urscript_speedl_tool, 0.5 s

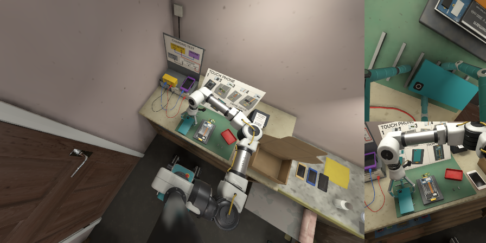R 59 935 374, -7 99 -8, -52 -10 -85, 74, tips 0 -41 196, 40 21 196, -40 21 196. Camera 1755, 0 93 36, 100 0 0

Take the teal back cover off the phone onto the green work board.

speedl(in_tool([-0.001, -0.001, 0.000, 0.00, 0.00, 0.00]), a=5)
rq_move(161)
set_thumb([0.000, -0.034, 0.011])
set_index([0.015, 0.015, 0.017])
set_middle([-0.013, 0.016, 0.017])
